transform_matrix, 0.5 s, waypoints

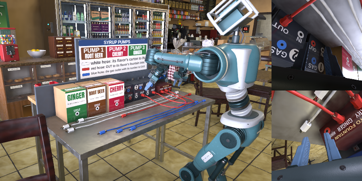R 569 -240 894, 50 -23 -83, 61 78 15, 30. L 576 113 921, 45 35 -82, -63 77 -2, 30. Base. Camera -480 1197 1326, 71 -65 -27, -68 -74 2
right matrix: -0.616 0.609 0.501 0.569 0.584 0.779 -0.229 -0.240 -0.529 0.151 -0.835 0.894; gripper: 0.030
left matrix: -0.630 -0.635 0.447 0.576 -0.530 0.773 0.350 0.113 -0.568 -0.016 -0.823 0.921; gripper: 0.030
base: 0.000 0.000 0.000

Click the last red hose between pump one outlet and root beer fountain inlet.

right matrix: -0.263 0.936 0.235 0.530 0.796 0.348 -0.495 -0.262 -0.545 0.057 -0.836 0.904
left matrix: -0.227 -0.959 0.170 0.526 -0.790 0.284 0.543 0.276 -0.569 -0.011 -0.822 0.920
